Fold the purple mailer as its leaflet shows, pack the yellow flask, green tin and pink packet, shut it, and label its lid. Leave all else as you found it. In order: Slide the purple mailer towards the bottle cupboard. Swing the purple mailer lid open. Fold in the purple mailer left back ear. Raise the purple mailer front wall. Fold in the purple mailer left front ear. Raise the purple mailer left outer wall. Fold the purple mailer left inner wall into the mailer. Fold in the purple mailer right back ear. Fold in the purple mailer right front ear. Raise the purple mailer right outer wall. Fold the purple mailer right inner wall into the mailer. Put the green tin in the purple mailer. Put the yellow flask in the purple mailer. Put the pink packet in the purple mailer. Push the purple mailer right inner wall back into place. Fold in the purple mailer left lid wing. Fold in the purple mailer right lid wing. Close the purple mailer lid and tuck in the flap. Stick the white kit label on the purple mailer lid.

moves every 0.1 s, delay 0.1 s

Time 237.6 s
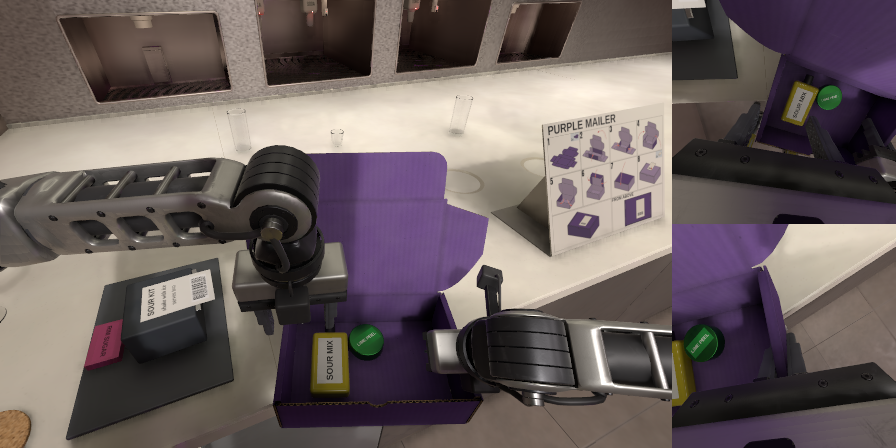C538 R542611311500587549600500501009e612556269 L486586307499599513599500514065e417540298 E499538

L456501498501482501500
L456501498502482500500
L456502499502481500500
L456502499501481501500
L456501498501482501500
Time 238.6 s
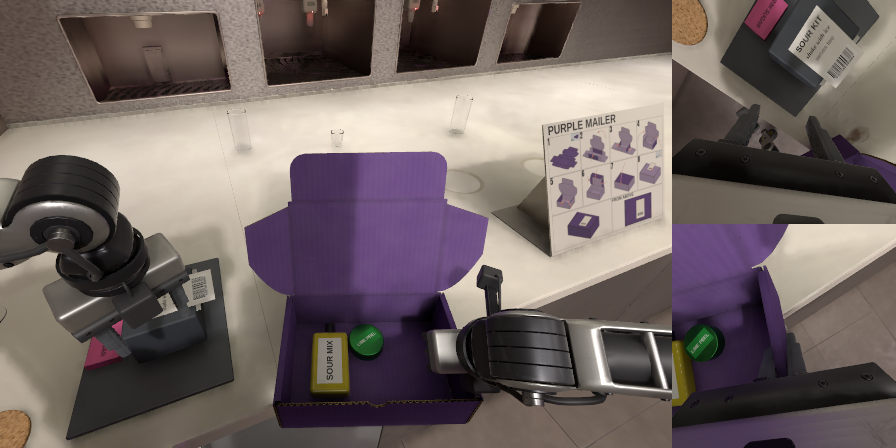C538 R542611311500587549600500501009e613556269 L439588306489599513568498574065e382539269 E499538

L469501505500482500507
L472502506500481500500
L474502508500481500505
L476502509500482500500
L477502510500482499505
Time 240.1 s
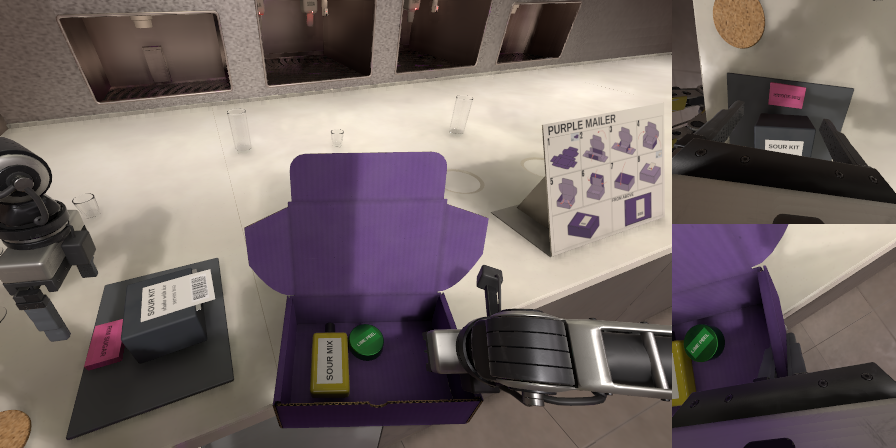C538 R542611311500587549600500501009e612556269 L403594322487599496472500596106e376539260 E499538

L496529502500496500500
L498511500
hold
hold
L500518500
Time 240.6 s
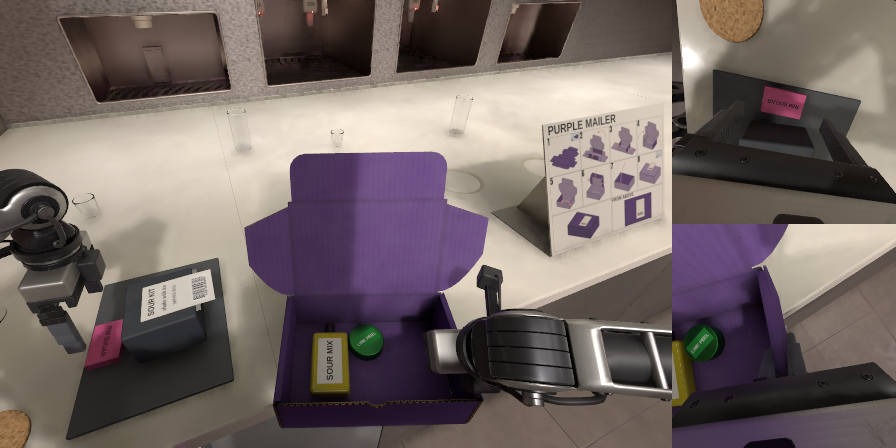C538 R542611311500587549600500501009e612556269 L401604323487599495467500594106e377542260 E499538

L500535500500501500500e503507504
L500536500
L499526501
L500522499
L500519499
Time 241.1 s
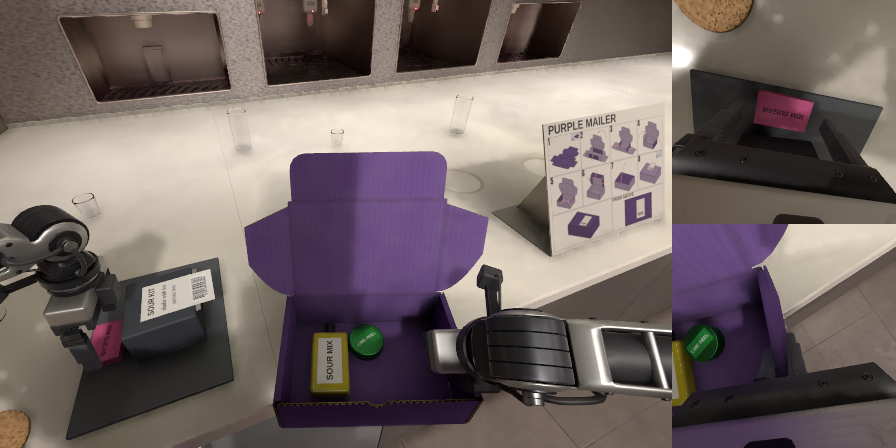C538 R542611311500587549600500501009e612556269 L401618323487599495468500595106e378545262 E499538

L500512500
hold
hold
L500499500500500500460
L500499500500500500460
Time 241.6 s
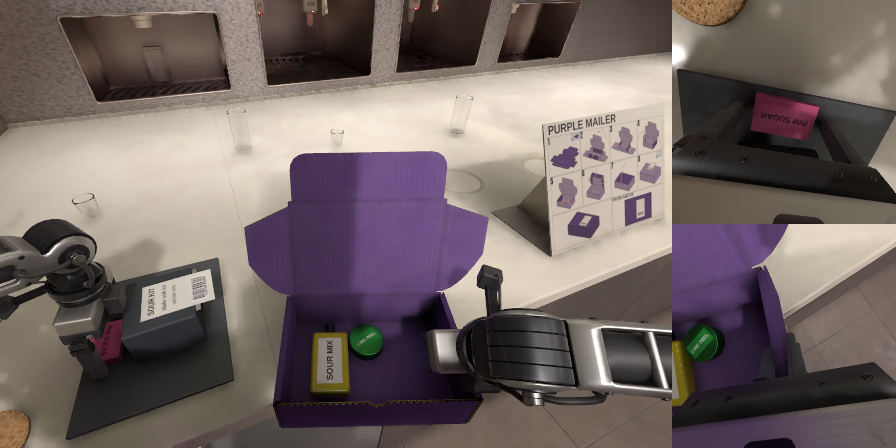C538 R542611311500587549600500501009e612556269 L401623323487599495468500595102e379547262 E499538

L500500500500500500460
L500500500500500500490
L500497500500500500490
L500483500500500500490
L500467500
L500459500
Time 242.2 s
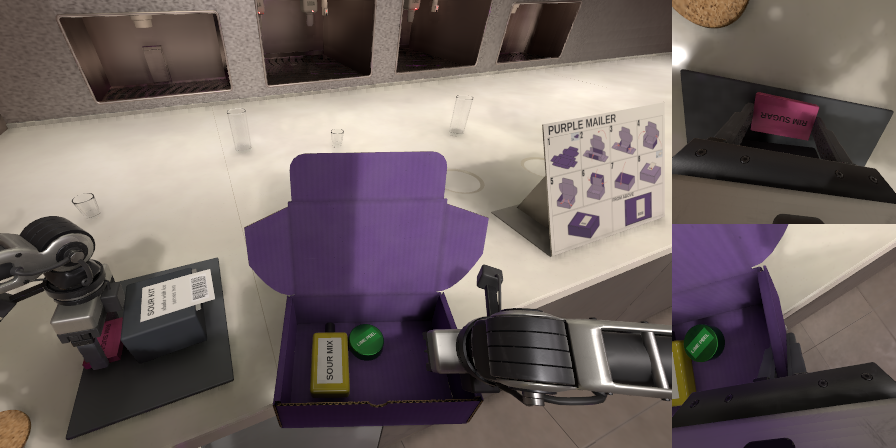C538 R542611311500587549600500501009e613556269 L401620323487599495468500595079e379546262 E499538

L500462500
L500476500
hold
hold
hold
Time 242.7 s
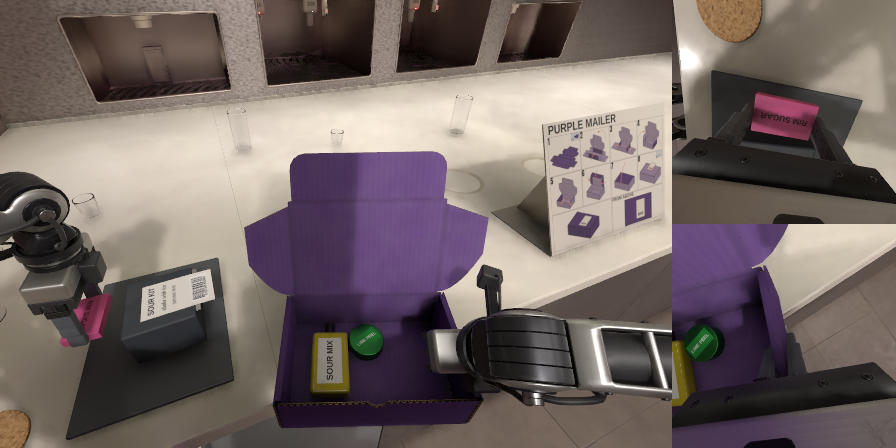C538 R542611311500587549600500501009e612556269 L401605323487599495468500595079e377542261 E499538

L502479499500502500500
L505460497501505500500
L511463493501510501500
L516478490500515501500
L518489489500518501500
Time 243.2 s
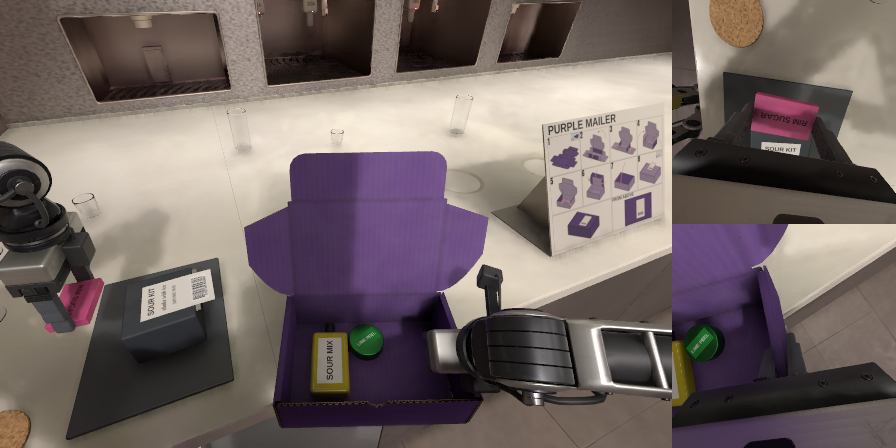C538 R542611311500587549600500501009e612556269 L403593321486599498475499597079e376539259 E499538

L519495489500518501500
L519497488500518501500
L519497488500518501500
L519498489501518500500
L520498489501518500500
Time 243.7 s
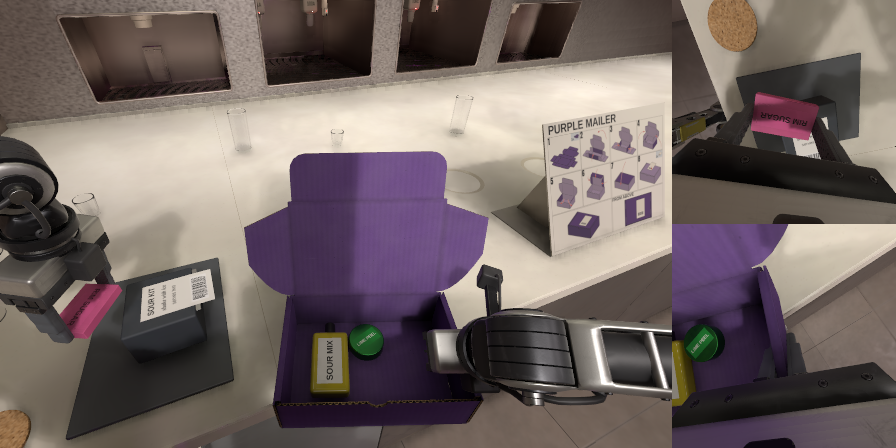C538 R542611311500587549600500501009e612556269 L413590315484599503509498600079e376538258 E499538

L521498489500518501500
L522497490500518501500
L523497491500519500500e503496507
L525498492500519500500e504498509
L528498493500518500500e506501513
